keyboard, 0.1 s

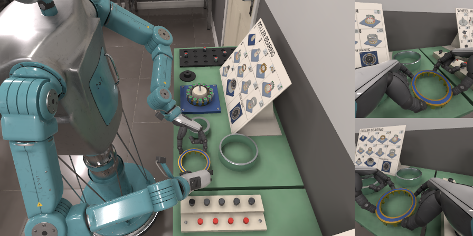R 33 753 424, -4 77 63, 100 0 7, 45, tips 12 6 124, 14 88 125, 7 44 73. L 28 754 515, 5 77 -64, -100 0 -8, 46, tips 11 -5 124, 14 -88 125, 6 -44 74. Base. Camera 1637, -3 75 67, 100 4 0

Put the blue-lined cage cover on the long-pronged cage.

R> r11 x15 middle 0 0 -1 L> r11 x15 middle 0 0 -1
